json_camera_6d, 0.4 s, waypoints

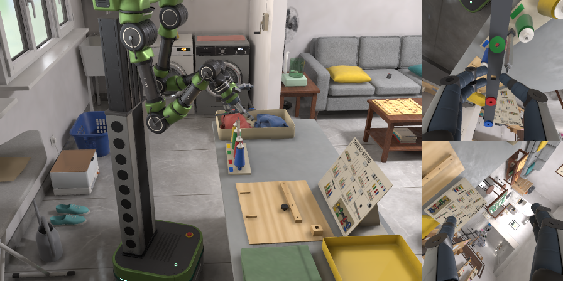R 164 -162 1747, 75 24 61, -2 -92 39, 126, tips 0 -75 146, 12 74 147, -12 74 147. L 117 -159 2175, 13 99 4, 76 -12 64, 19, tips 0 20 145, 12 -16 145, -12 -16 145. Base. Camera 1932, 0 -89 -45
{"right": {"position": [0.164, -0.162, 1.747], "rotation": [-0.659, 0.307, 0.687, -0.022, -0.921, 0.390], "gripper": 0.126, "thumb": [0.000, -0.075, 0.146], "index": [0.012, 0.074, 0.147], "middle": [-0.012, 0.074, 0.147]}, "left": {"position": [0.117, -0.159, 2.175], "rotation": [-0.634, 0.050, 0.771, 0.763, -0.123, 0.635], "gripper": 0.019, "thumb": [0.000, 0.020, 0.145], "index": [0.012, -0.016, 0.145], "middle": [-0.012, -0.016, 0.145]}, "base": [0.000, 0.000, 0.000]}

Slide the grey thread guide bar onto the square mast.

{"right": {"position": [0.164, -0.162, 1.747], "rotation": [-0.659, 0.307, 0.687, -0.022, -0.921, 0.390], "gripper": 0.126, "thumb": [0.000, -0.075, 0.146], "index": [0.012, 0.074, 0.147], "middle": [-0.012, 0.074, 0.147]}, "left": {"position": [0.115, -0.155, 2.172], "rotation": [-0.253, -0.284, 0.925, 0.967, -0.092, 0.237], "gripper": 0.004, "thumb": [0.000, 0.010, 0.142], "index": [0.012, -0.007, 0.142], "middle": [-0.012, -0.007, 0.142]}, "base": [0.000, 0.000, 0.000]}
